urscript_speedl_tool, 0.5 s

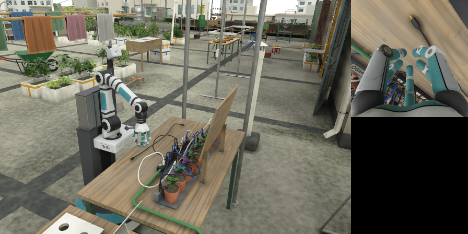R -203 876 1522, 2 98 -21, 60 16 78, 31, tips 0 -23 147, 22 -7 147, 14 19 146, -13 19 147, -22 -7 147. Base. Camera 983, 1 40 92, 100 -3 0

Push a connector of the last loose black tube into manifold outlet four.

speedl(in_tool([0.092, -0.018, 0.076, -0.01, 0.21, -0.12]), a=5)
rq_move(205)
set_thumb([0.000, 0.000, 0.000])
set_index([0.000, 0.000, 0.000])
set_middle([0.000, 0.000, 0.000])
set_ring([0.000, 0.000, 0.000])
set_little([0.000, 0.000, 0.000])
set_base([0.000, 0.000, 0.000])
